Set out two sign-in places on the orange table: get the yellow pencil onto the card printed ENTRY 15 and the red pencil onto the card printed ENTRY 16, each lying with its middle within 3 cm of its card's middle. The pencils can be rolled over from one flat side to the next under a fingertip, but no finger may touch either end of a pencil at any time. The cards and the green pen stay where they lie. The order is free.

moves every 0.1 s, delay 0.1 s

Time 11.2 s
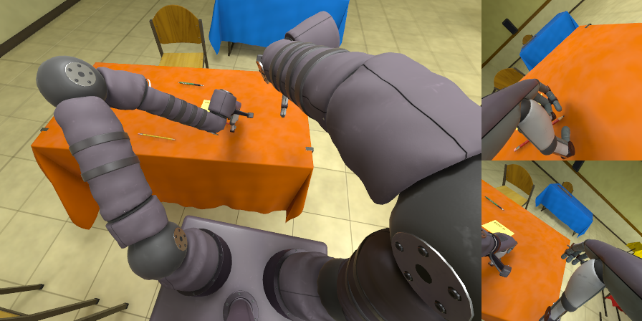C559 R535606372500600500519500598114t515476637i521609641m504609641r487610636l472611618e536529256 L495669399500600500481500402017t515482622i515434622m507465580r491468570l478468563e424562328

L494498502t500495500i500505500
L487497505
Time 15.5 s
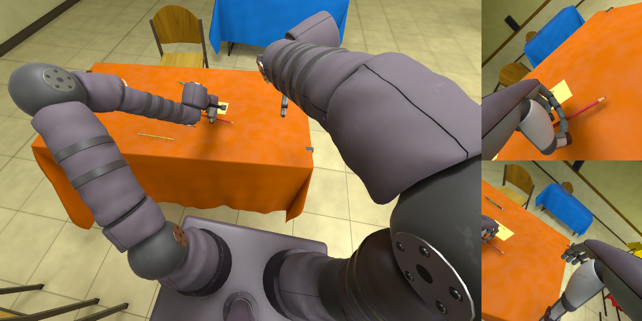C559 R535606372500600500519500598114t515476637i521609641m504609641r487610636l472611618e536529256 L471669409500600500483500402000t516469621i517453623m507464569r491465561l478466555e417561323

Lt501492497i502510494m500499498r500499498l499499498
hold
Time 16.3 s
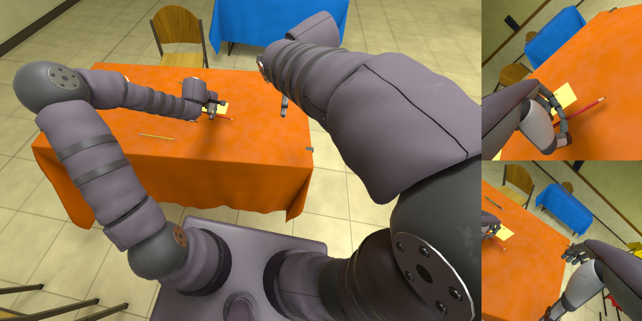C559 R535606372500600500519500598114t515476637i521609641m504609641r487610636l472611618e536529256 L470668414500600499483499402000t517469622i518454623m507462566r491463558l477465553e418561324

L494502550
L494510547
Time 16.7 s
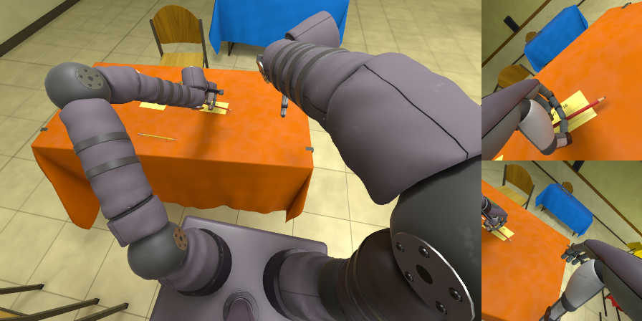C559 R535606372500600500519500598114t515476637i521609641m504609641r487610636l472611618e536529256 L468669430500600500482500402000t517469622i518454623m507462566r491463558l477465553e423566331

L499517514
L499513506
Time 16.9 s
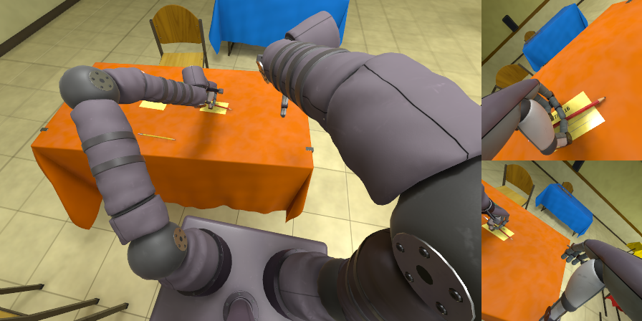C559 R535606372500600500519500598114t515476637i521609641m504609641r487610636l472611618e536529256 L468673433500600499481499402000t517469622i518454623m507462566r491463558l477465553e424571335

L500509502
L500505500
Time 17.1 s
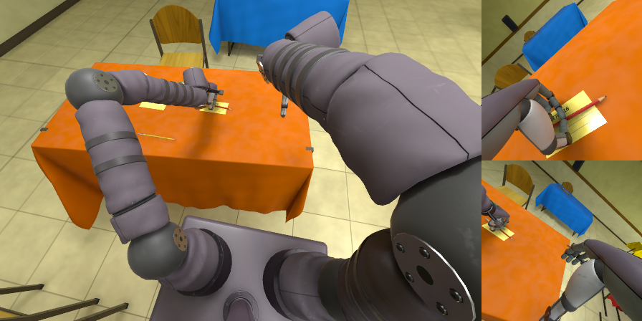C559 R535606372500600500519500598114t515476637i521609641m504609641r487610636l472611618e536529256 L468675435500600499481499402000t517469622i518453624m507462566r491463558l477465553e424573336

hold
hold
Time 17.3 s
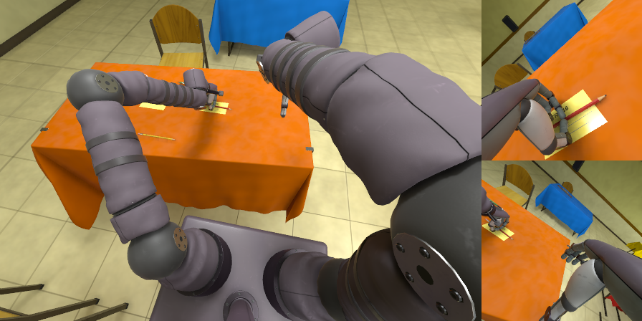C559 R535606372500600500519500598114t515476637i521609641m504609641r487610636l472611618e536529256 L467676435500600499481500402000t517469621i518453624m507462566r491463558l477465553e424574337

L500500499
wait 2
Lt500493498i502510493m500500499l500499499
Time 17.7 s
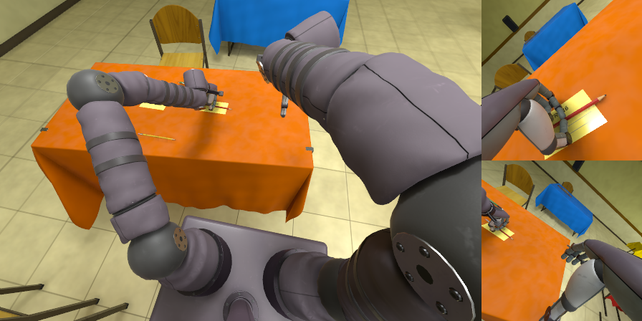C559 R535606372500600500519500598114t515476637i521609641m504609641r487610636l472611618e536529256 L467676435500600500481500402000t517469621i518453624m507462566r491463558l477465553e424574337

Lt500495499i501507495l500500499
Lt500498500i500502499m500500501l500501500
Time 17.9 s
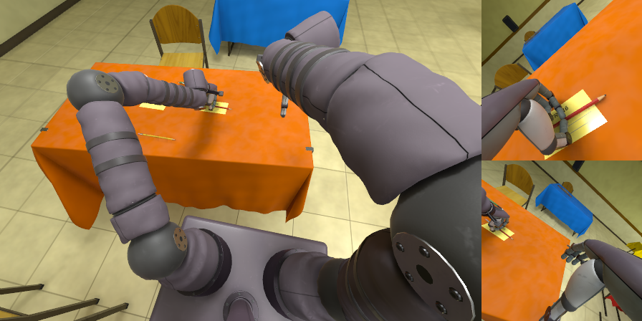C559 R535606372500600500519500598114t515476637i521609641m504609641r487610636l472611618e536529256 L467676435500600500481500402000t516469622i518453624m507462566r491463558l477464552e424574337

Lt500501500i500499500m500500501l500501501
Lt500504500i500496500l500500501
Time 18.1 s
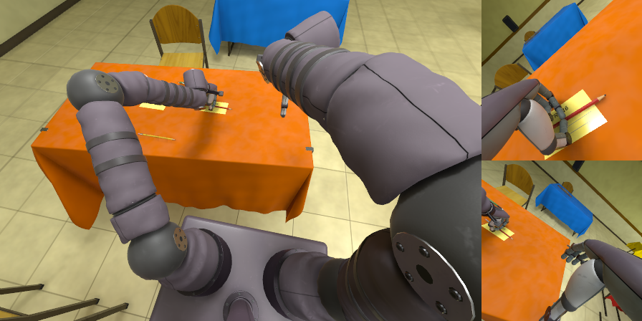C559 R535606372500600500519500598114t515476637i521609641m504609641r487610636l472611618e536529256 L467676435500600500481500402000t516469622i517453624m507463566r491463558l477465552e424574337

Lt500506500i500493500r500500501
Lt500508502i499489500m500502506r500502505l501502505
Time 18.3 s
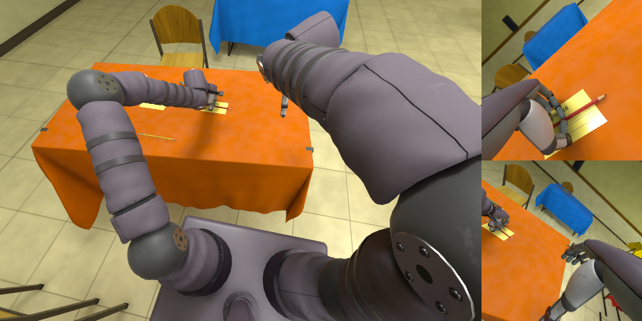C559 R535606372500600500519500598114t515476637i521609641m504609641r487610636l472611618e536529256 L467676435500600500481500402000t516472621i518452623m507463566r491463558l477465553e424574337

Lt500502500i498489500m500501507r500502506l501502505
Lt500498500i498491500m500501507r500502506l500501506
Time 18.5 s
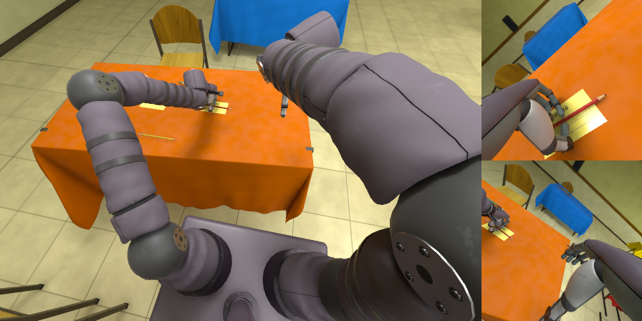C559 R535606372500600500519500598114t515476637i521609641m504609641r487610636l472611618e536529256 L467676435500600500481500402007t516476622i517445623m507464570r491464561l477466555e424574337

L501498499t500500499i499492499m499501507r500502506l500501505
L501495499i499494499m499501506r500502505l500501504
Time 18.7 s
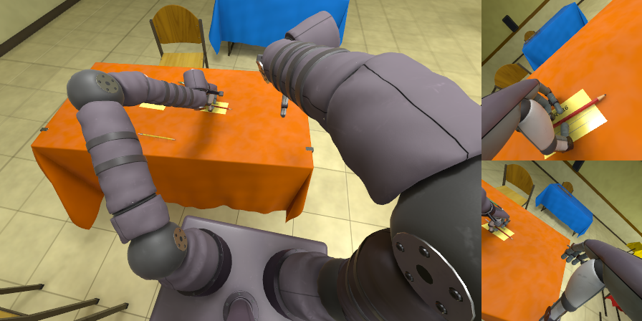C559 R535606372500600500519500598114t515476637i521609641m504609641r487610636l472611618e536529256 L467676435500600500481500402008t516474622i516440623m507464574r491466564l477467559e424574337

L500489499i499497500r500502505
L498482497i500503500m500500502l500501501
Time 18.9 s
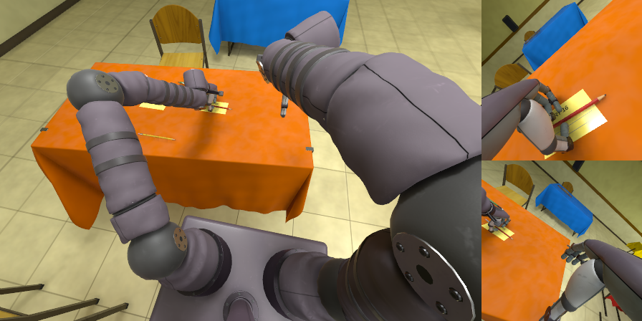C559 R535606372500600500519500598114t515476637i521609641m504609641r487610636l472611618e536529256 L467676435500600500481500402011t516476621i515435622m506465578r491467568l478468562e424574337

L494475494i501505501
L484469486
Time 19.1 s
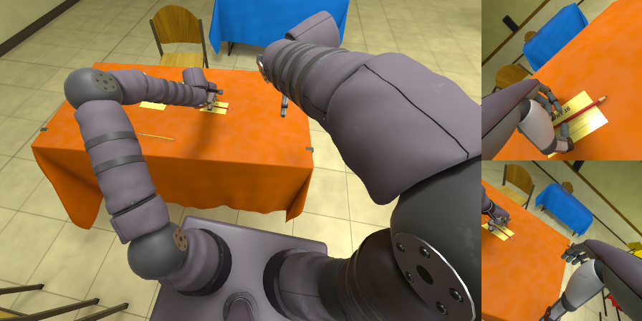C559 R535606372500600500519500598114t515476637i521609641m504609641r487610636l472611618e536529256 L467673434500600500481500402010t516476621i516437622m506465579r491468570l478468562e424572336

L473466477i500502500
L461469467
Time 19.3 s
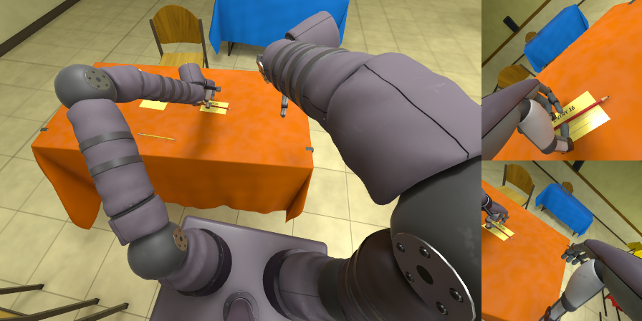C559 R535606372500600500519500598114t515476637i521609641m504609641r487610636l472611618e536529256 L464668432500600500481500402009t516476621i516439623m506465579r491468570l478469562e424569333

L454475461
L449482457
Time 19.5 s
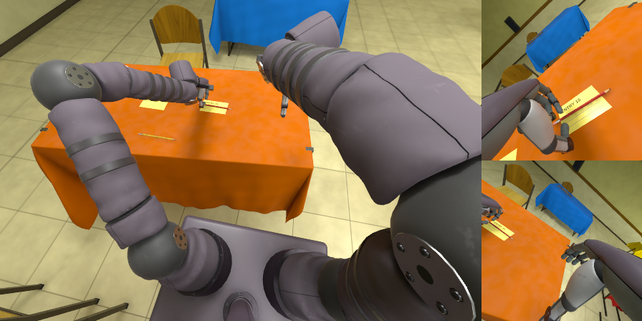C559 R535606372500600500519500598114t515476637i521609641m504609641r487610636l472611618e536529256 L458663427500600500481500402009t516476621i516439623m506465579r491468570l478469562e421563328

L448488456500500500500
L447492455
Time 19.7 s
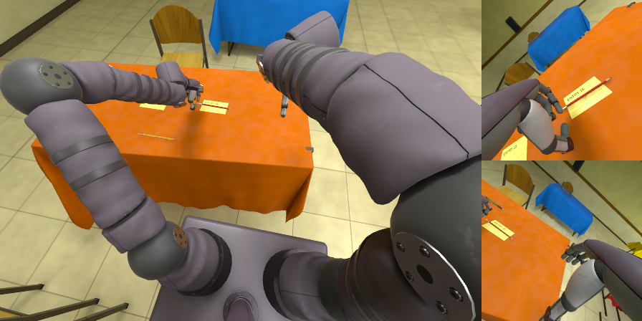C559 R535606372500600500519500598114t515476637i521609641m504609641r487610636l472611618e536529256 L449660420500600500481500402009t516476621i516439623m506465579r491468570l478469562e419558320

L447496454
L446500454
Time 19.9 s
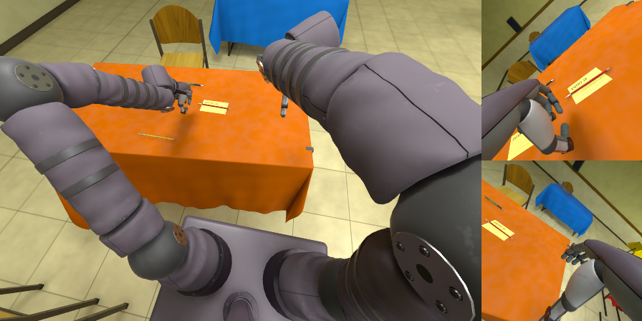C559 R535606372500600500519500598114t515476637i521609641m504609641r487610636l472611618e536529256 L440659413500600500481500402009t516476621i516439623m506465579r491468570l478469562e416553313

L447503455e490486466
L448507456e484492468
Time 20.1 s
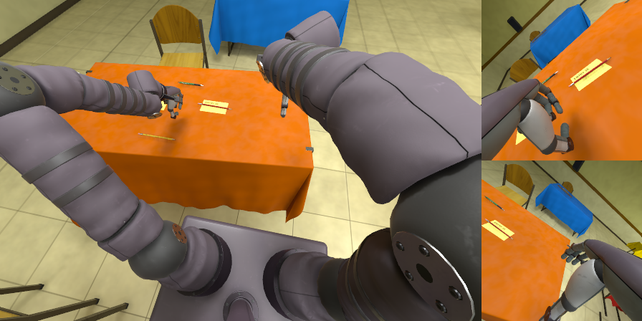C559 R535606372500600500519500598114t515476637i521609641m504609641r487610636l472611618e536529256 L431659406500600500481500402009t516476621i516439623m506465579r491468570l478469562e415550307

L451510458e477499468
L457514461e471507470
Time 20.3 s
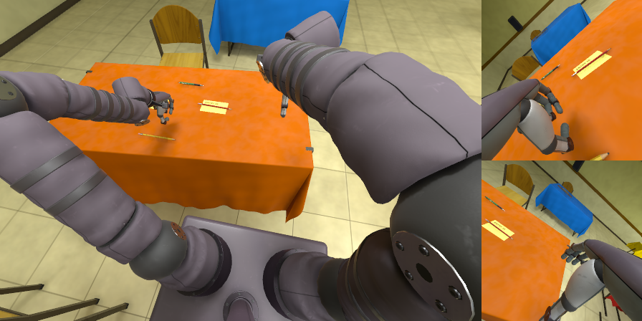C559 R535606372500600500519500598114t515476637i521609641m504609641r487610636l472611618e536529256 L423660399500600500481500402009t516476621i516439623m506465579r491468570l478469562e413548301

L463516466e468512472
L472516474
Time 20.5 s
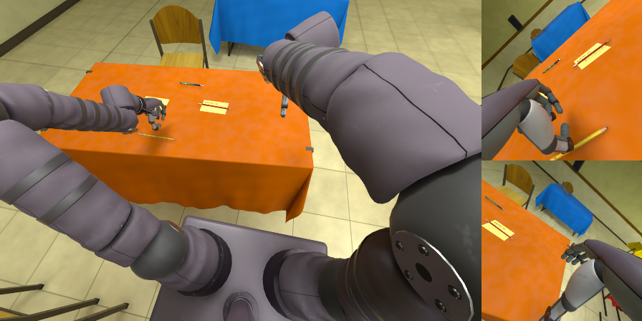C559 R535606372500600500519500598114t515476637i521609641m504609641r487610636l472611618e537529256 L416662393500600500481500402009t516476621i516439623m506465579r491468570l478469562e409548296

L480516481
L488513489
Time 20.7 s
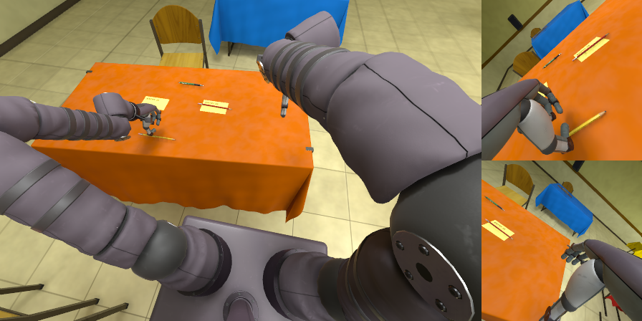C559 R534603371500600500519500598114t515476637i521609641m504609641r487610636l472611618e535526255 L410662389500600500480500402009t516476621i516439623m506465579r491468570l478469562e402548292

L493511494
L497506497
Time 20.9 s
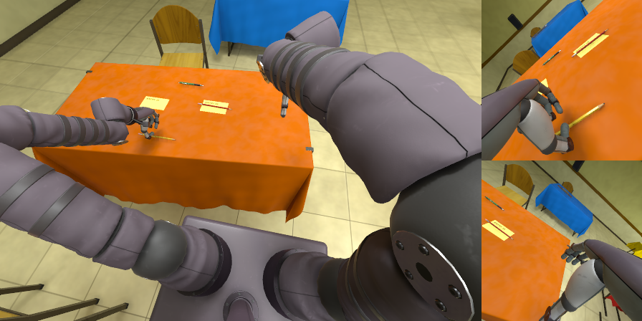C559 R534604371500600500519500598114t515476637i521609641m504609641r487610636l472611618e535526255 L408665387500600500480500402009t516476621i516439623m506465579r491468570l478469562e398551290

hold
hold
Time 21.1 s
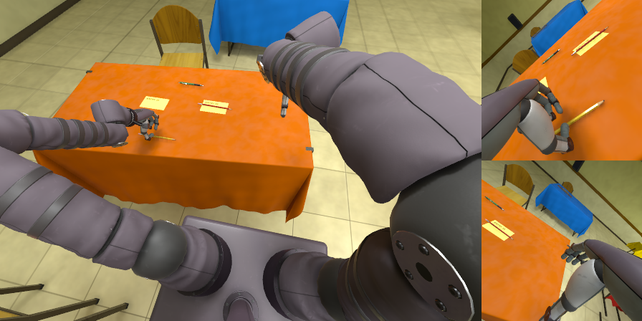C559 R534604371500600500519500598114t515476637i521609641m504609641r487610636l472611618e535526255 L408666387500600500480500402009t516476621i516439623m506465579r491468570l478469562e395553289

hold
L500503499
L500507498
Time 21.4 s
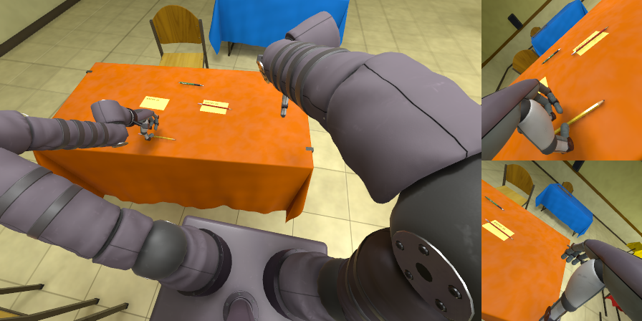C559 R534604371500600500519500598114t515476637i521609641m504609641r487610636l472611618e535526255 L407666387500600500480500402009t516476621i516439623m506465579r491468570l478469562e395553289

L499512498
L499513498
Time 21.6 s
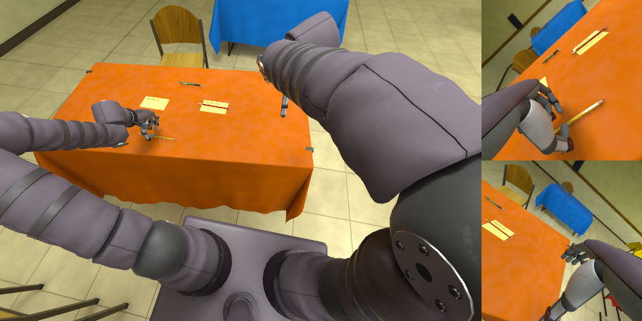C559 R535606372500600500519500598114t515476637i521609641m504609641r487610636l472611618e537529256 L408670387500600500481500402009t516476621i516439623m506465579r491468570l478469562e395557289

L500513499
L500512499
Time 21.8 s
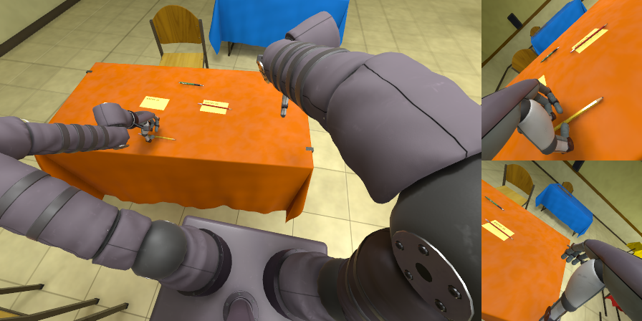C559 R534604371500600500519500598114t515476637i521609641m504609641r487610636l472611618e535526255 L407670387500600500480500402009t516476621i516439623m506465579r491468570l478469562e391558288

L501510500
L500508499
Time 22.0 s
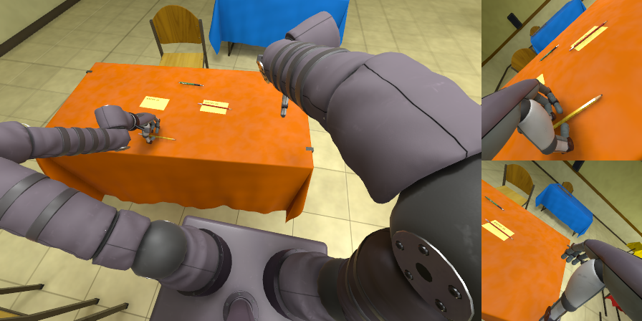C559 R534604371500600500519500598114t515476637i521609641m504609641r487610636l472611618e535526255 L407672387500600500480500402009t516476621i516439623m506465579r491468570l478469562e388561288

L500505499
hold
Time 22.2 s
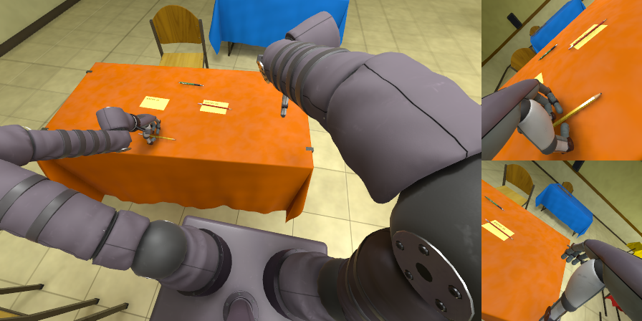C559 R534604371500600500519500598114t515476637i521609641m504609641r487610636l472611618e535526255 L407673387500600500480500402009t516476621i516439623m506465579r491468570l478469562e387563288

L501500499
hold
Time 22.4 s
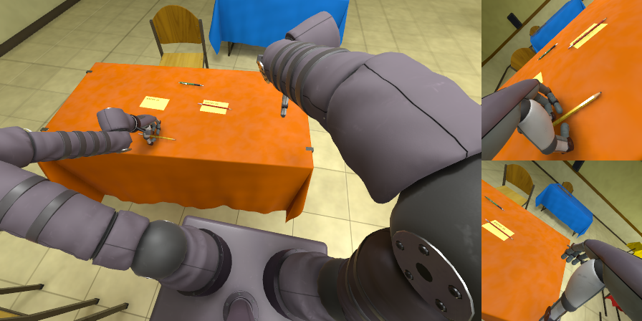C559 R534604371500600500519500598114t515476637i521609641m504609641r487610636l472611618e535526255 L407674387500600500480500402009t516476621i516440622m506465579r491468570l478469562e386564288

Lt500498499i500503499m500500499r500500499l500499499
Lt500495499i501505498m500500496r500500496l500499497
Lt500493498i501507497
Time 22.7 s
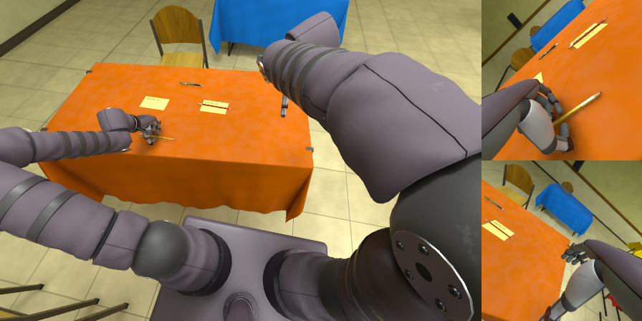C559 R534604371500600500519500598114t515476637i521609641m504609641r487610636l472611618e535526255 L407674387500600500480500402007t516475621i516441622m506465579r491468570l478468562e386564288

Lt501494499i501506498m500500496r500500496l500499497
L501497499t501495499i501505499m500500496r500499496l500499497
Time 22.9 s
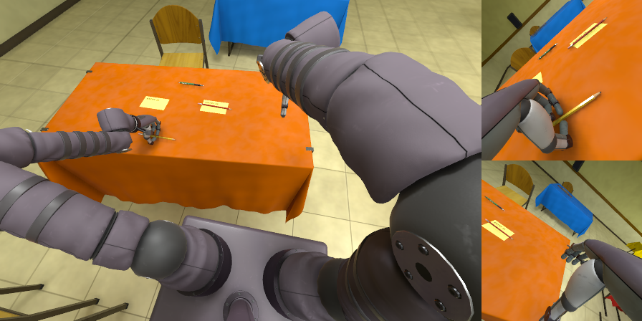C559 R534604371500600500519500598114t515476637i521609641m504609641r487610636l472611618e535526255 L407674387500600500480500402000t516471620i517445620m506465575r491468567l478468559e386564288

L501493499m500500496l500499497
L501488499t500501502i499501503m500499507r500500505l500501505
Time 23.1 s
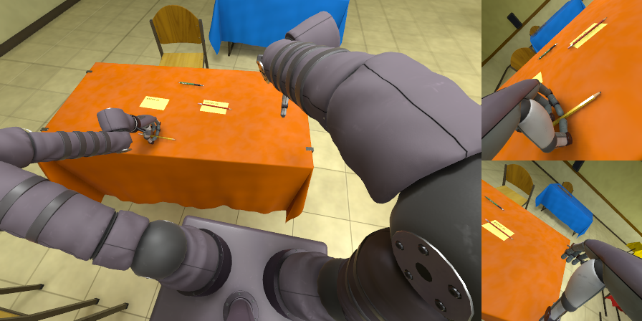C559 R534604371500600500519500598114t515476637i521609641m504609641r487610636l472611618e535526255 L407674387500600500480500402000t517468619i517448620m506465573r491467564l478467557e386564288

L501484499t500500502i499501503
L501482499t500499502i500502503
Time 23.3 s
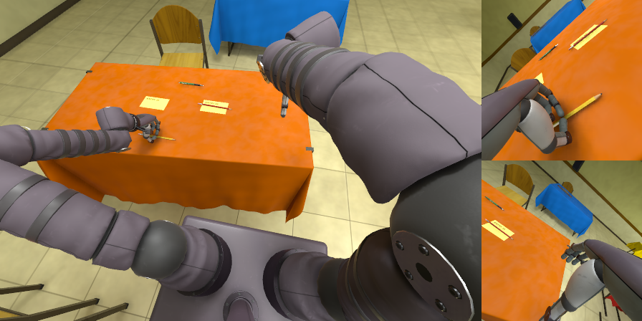C559 R534604371500600500519500598114t515476637i521609641m504609641r487610636l472611618e535526255 L407672387500600500480500402000t517468620i517448622m507466576r491468567l478468560e387562288

L500480499t501497501i501504501r500500502
L500482499t501496500i501505500
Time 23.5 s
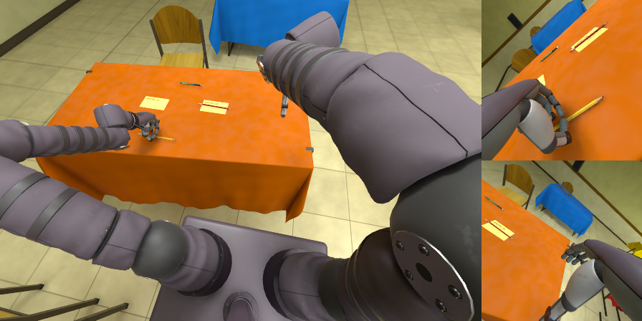C559 R534604371500600500519500598114t515476637i521609641m504609641r487610636l472611618e535526255 L407670387500600500480500402000t517467621i517449623m507465580r491468570l478468563e390559288

Li500505499
Lt500498500
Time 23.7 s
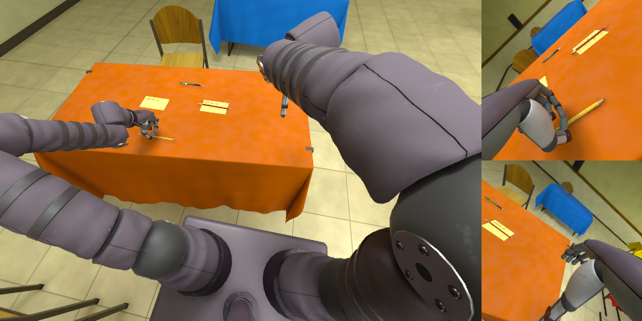C559 R534604371500600500519500598114t515476637i521609641m504609641r487610636l472611618e535526255 L407667387500600500480500402000t518465622i518451624m507465580r491468570l478468563e394555288

Lt500498500
Lt500497500
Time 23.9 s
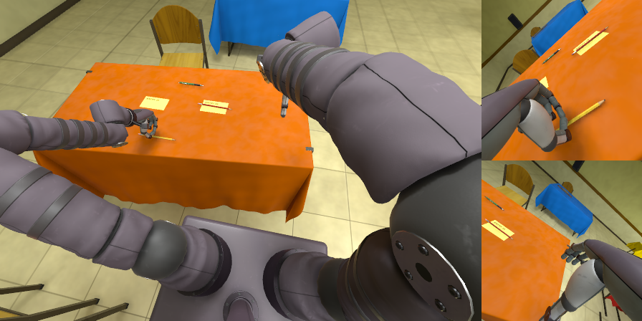C559 R535606372500600500519500598114t515476637i521609641m504609641r487610636l472611618e536529256 L408669387500600500481500402000t518464622i517452624m507465580r491468570l478468563e397556289

Lt500500499i501503498m500500499r500500499l500500499
Lt500500499m500500497r500500498l500500498
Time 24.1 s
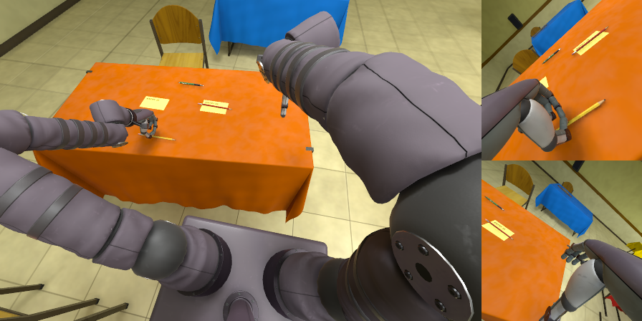C559 R534604371500600500519500598114t515476637i521609641m504609641r487610636l472611618e535526255 L407666387500600500480500402000t517465622i518452623m507465579r491468570l478468562e395553289

L501500499t499502499i500500499m500500498
L501502499t499507502i499493500m500501500r501500500l500501500
L501504500t499510502i498488500m500500502r500500502
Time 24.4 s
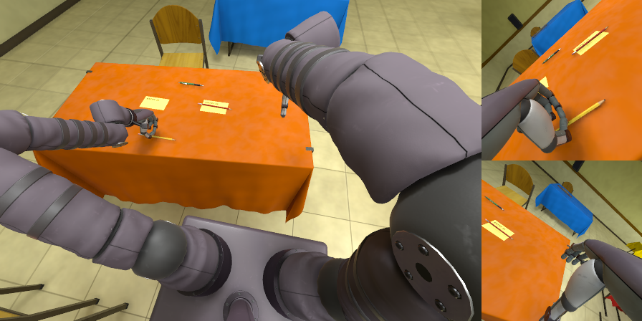C559 R534604371500600500519500598114t515476637i521609641m504609641r487610636l472611618e535526255 L407666387500600500480500402000t517466621i518452623m507465578r491468568l478468561e395553289

L501507500t499510502i498489500l500500501
L501510500t499505499
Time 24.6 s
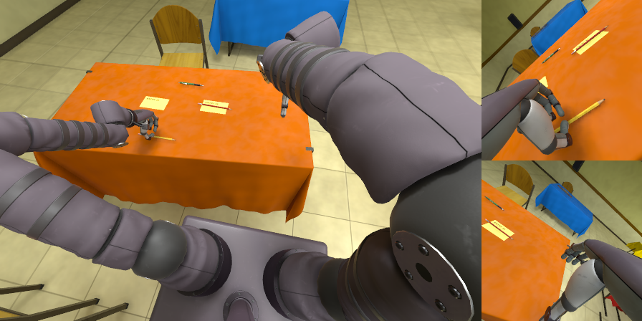C559 R534604371500600500519500598114t515476637i521609641m504609641r487610636l472611618e535526255 L407667387500600500480500402003t516473623i517444623m507465579r492468570l478469562e394554288

L501512500
L501513500
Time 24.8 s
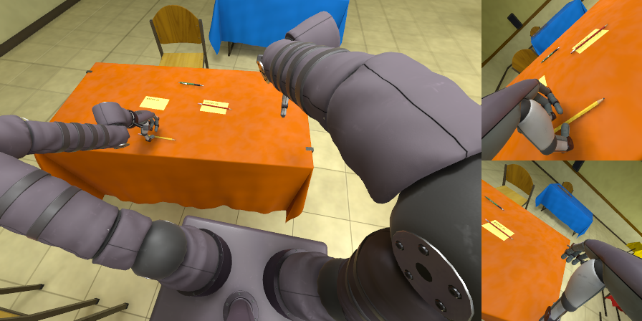C559 R534604371500600500519500598114t515476637i521609641m504609641r487610636l472611618e535526255 L407669387500600500480500402008t516476623i516440623m507465580r491468570l478468562e392556288

L501512500t500500499
L501510499
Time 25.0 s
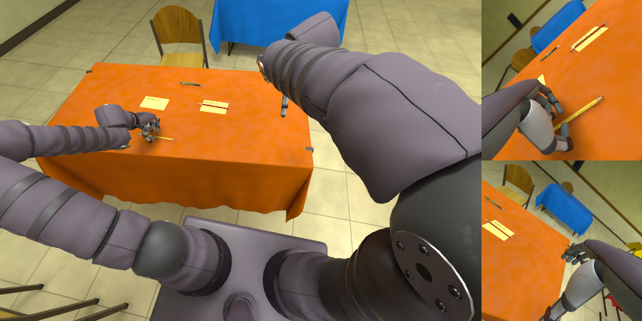C559 R534604371500600500519500598114t515476637i521609641m504609641r487610636l472611618e535526255 L407671387500600500480500402008t516476622i516440623m507465580r491468570l478468562e389559288

L501508499
L501505499
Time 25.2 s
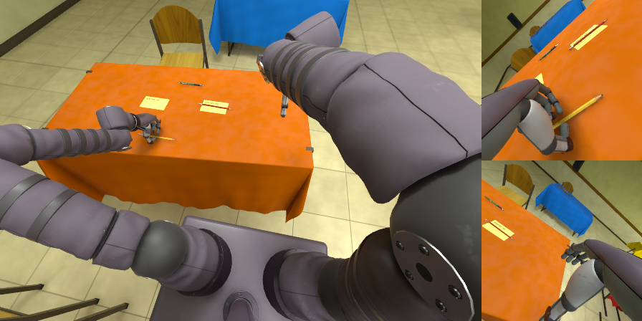C559 R534604371500600500519500598114t515476637i521609641m504609641r487610636l472611618e535526255 L407673387500600500480500402008t516476621i516440623m507465580r491468570l478468562e387562288

hold
hold
